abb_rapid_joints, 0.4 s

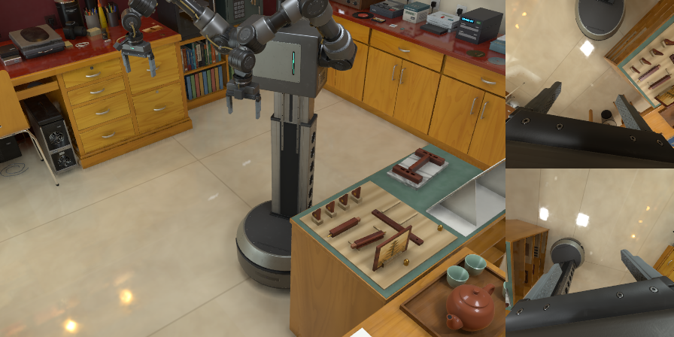R joints -15 138 18 107 -71 42 128, 419 -472 545, 0 0 -100, 0 -100 0, 110. L joints 143 -7 -132 102 -31 42 -157, 457 -1 468, 0 0 -100, -1 100 0, 100. Torso joints 851. Base. Camera 1834 664 1332, -73 -34 -59, -40 92 -3
T_ROB_R: MoveAbsJ [-14.5,137.7,17.7,106.7,-70.6,42.4,128.3], vmax, fine, tool0;
T_ROB_R: g_MoveTo 110.0;
T_ROB_L: MoveAbsJ [142.7,-7.2,-131.9,102.3,-30.8,41.9,-157.1], vmax, fine, tool0;
T_ROB_L: g_MoveTo 100.4;
Set_torso [850.5];
Set_base [0.0,0.0,0.0];

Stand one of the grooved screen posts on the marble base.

T_ROB_R: MoveAbsJ [-14.5,137.8,17.9,106.9,-70.6,42.4,128.6], vmax, fine, tool0;
T_ROB_L: MoveAbsJ [133.6,2.4,-133.5,106.7,-36.6,26.0,-151.8], vmax, fine, tool0;
T_ROB_L: g_MoveTo 41.8;
